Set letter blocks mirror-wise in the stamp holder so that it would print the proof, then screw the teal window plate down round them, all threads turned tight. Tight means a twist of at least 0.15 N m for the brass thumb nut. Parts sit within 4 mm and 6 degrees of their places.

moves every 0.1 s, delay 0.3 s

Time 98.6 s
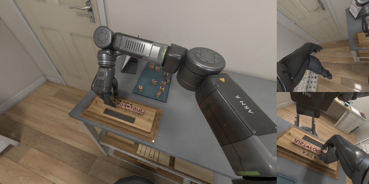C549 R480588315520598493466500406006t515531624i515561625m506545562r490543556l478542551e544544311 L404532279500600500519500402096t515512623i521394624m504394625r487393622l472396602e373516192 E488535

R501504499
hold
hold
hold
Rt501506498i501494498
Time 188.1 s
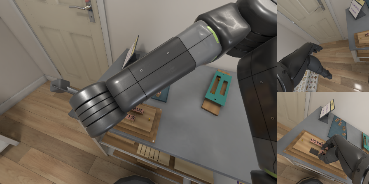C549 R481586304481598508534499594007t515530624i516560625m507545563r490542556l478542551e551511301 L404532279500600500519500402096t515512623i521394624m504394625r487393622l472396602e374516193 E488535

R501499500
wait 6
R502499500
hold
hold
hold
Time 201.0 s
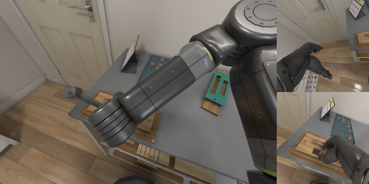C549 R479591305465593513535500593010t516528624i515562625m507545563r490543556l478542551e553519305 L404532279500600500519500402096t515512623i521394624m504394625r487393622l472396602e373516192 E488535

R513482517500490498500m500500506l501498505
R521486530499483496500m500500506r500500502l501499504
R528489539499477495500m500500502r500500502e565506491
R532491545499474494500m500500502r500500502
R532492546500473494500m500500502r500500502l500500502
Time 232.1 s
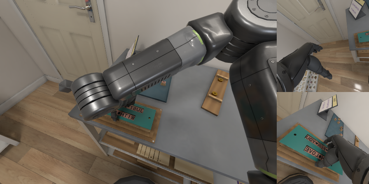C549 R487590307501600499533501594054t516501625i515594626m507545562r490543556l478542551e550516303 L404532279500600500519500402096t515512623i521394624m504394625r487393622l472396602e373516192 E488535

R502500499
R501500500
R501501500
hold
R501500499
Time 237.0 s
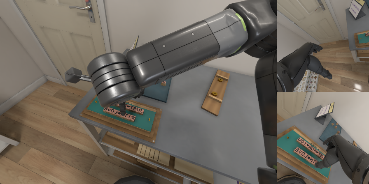C549 R496579310501600500520500598053t515499624i515591626m507543574r490540566l479539560e566511301 L404532279500600500519500402096t515512623i521394624m504394625r487393622l472396602e374516193 E488535

R558498514501474500500t501510490i502491491
R558501514500474500500t500504496i501497498
R558501515500474500500t500503499i500496500
R558502515500474500500i500499500
R558503515500474500500t500504499i500496499m500500499r500500499l500500499
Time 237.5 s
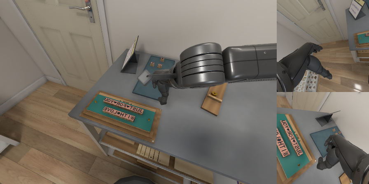C549 R524578317501600500475500597028t516516608i516576608m507543574r490540566l479539560e609525285 L404532279500600500519500402096t515512623i521394624m504394625r487393622l472396602e373516192 E488535

R557503515501474500500t500502500i500499500m500500501r499500500l500501500
R557504515501474500500t500503499i500496499m500500499r500500499l500500499
R556505515501474499500t500499500i500500501m500500501r500500501l500500501
R556507515500474499500t501500500
R555508514500474499500
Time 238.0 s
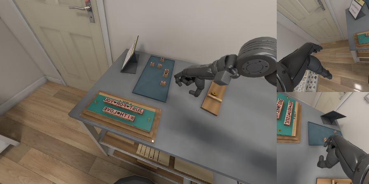C549 R551579324500600500438500578021t516521606i517572607m507543573r490540566l479539559e631545259 L404532279500600500519500402096t515512623i521394624m504394625r487393622l472396602e373516193 E488535

R555510514500474499500i500501500
R551511513500475499500
R543513512500479500500
R534515509500484499500e495494515
R522518506501489499500e497496510
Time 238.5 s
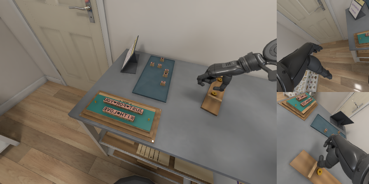C549 R583584332500600500408499539020t517522606i517572608m507543574r490540566l478539560e633548254 L404532279500600500519500402096t515512623i521394624m504394625r487393622l472396602e373516193 E488535

R511516503501494499500e499498505
R504511500
hold
hold
hold
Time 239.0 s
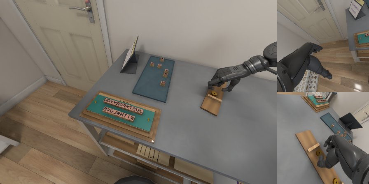C549 R598592336499600500401499514021t517522606i517572608m507543574r490540566l478539560e630547260 L404532279500600500519500402096t515512623i521394624m504394625r487393622l472396602e372516193 E488535

hold
hold
hold
R498499499
hold
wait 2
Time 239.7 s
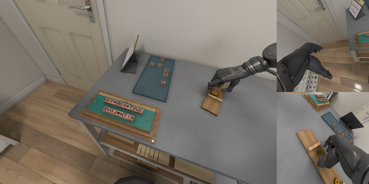C549 R599593336500600500401500514021t517522606i517572608m507543574r490540566l478539560e631547260 L404532279500600500519500402096t515512623i521394624m504394625r487393622l472396602e373516192 E488535

R499505500
R499511500
R499513500
R499511499
R500507499
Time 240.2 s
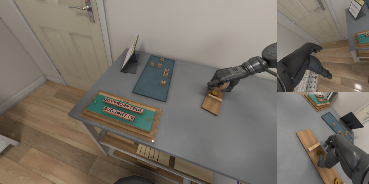C549 R598594336500600500401500514021t517522606i517572608m507543574r490540566l478539560e631547260 L404532279500600500519500402096t515512623i521394624m504394625r487393622l472396602e373516192 E488535

R500503499
R500501499
hold
hold
hold
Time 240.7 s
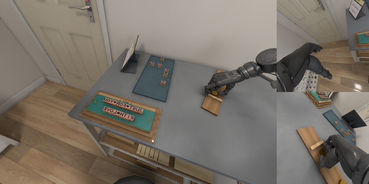C549 R598599336500600500401500514021t517522606i517572608m507543574r490540566l478539560e630548260 L404532279500600500519500402096t515512623i521394624m504394625r487393622l472396602e373516192 E488535

Rt500505500i500495500
hold
Ri501495500
Rt500502500i501495500
hold
Rt500502500i500497500
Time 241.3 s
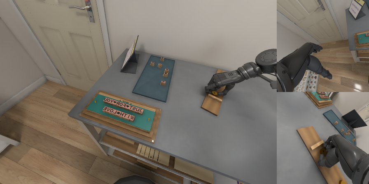C549 R598599336500600500401500514014t517526606i517568608m507543574r490540566l478539560e631548260 L404532279500600500519500402096t515512623i521394624m504394625r487393622l472396602e373516192 E488535

Rt501503500i500499500
Rt500500499i500498499m500500499r500500499l500500499
Rt500502499i501495498m500500497r500500497l501500498
Rt500504498i501493497l501500497
R499494500m500500497r500500497
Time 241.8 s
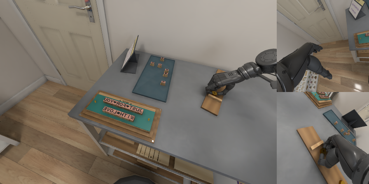C549 R598599336500600500401500514010t517528607i518564608m507543574r490540566l478539560e631548260 L404532279500600500519500402096t515512623i521394624m504394625r487393622l472396602e373516192 E488535

R499484500t500506498i501492497m500500497r500500497l501500497
R495477499500501500500m500500497r500500497
R488476497500504500500m500500497r500500497l501500498
R475479495500508500500m500500497r500500497l500500498
R460481493500512500500
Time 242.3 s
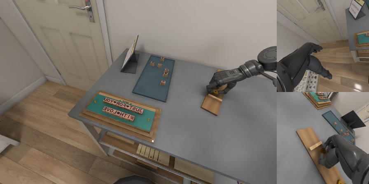C549 R598597336500600500401500514009t518529606i518563608m507543570r490540562l479539557e630547260 L404532279500600500519500402096t515512623i521394624m504394625r487393622l472396602e373516192 E488535

R448484491500516500500t499504498i501493496m500500497r500501497l500500498
R441486490500519500500t499503498m500500497l500501498
R438489490500520500500i501493497
R436490490500520501500m500501498r499501499l500501499e495490511
R437492490500520501500l500501499e492485516 Le500498499
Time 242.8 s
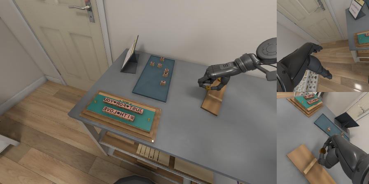C549 R583587334500600500405500530009t518529606i518563609m507543566r490540558l479539553e631547258 L404532279500600500519500402096t515512623i521394624m504394625r487393622l472396602e373516192 E488535

R437492489500520501500t499502499m500501499r500502499e486481524
R437495489500520501500i501494497m500501500l500501500e481478530
R438495490500520501500r500501500
R437495490500520501500m500500501
R437495490500520501500
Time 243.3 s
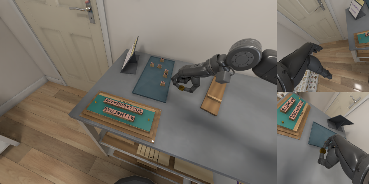C549 R547583329501600500423501564009t518529606i518563609m507544563r490542556l478541551e628542265 L404533279500600500519500402096t515512623i521394624m504394625r487393622l472396602e373516193 E488535

R437497489500521500500m500500501r500500501e443466546
R437497489500521500500m500500501l501500501e434466543
R437498489501521501500e425468537
R438498490501520501500e422475530
R438499490500520501500e418480523
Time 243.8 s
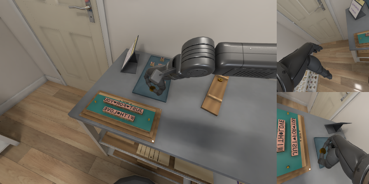C549 R514581324501600499450501587010t518529607i518563609m507545564r490543557l478542552e608526287 L404532279500600500519500402096t515512623i521394624m504394625r487393622l472396602e373516192 E488535

R438501489500520501500e414488516
R441502489500519501500e419493508
R445504490500518500500e424499502
R453505492500515500500e436502497
R463507493501512501500e450504495
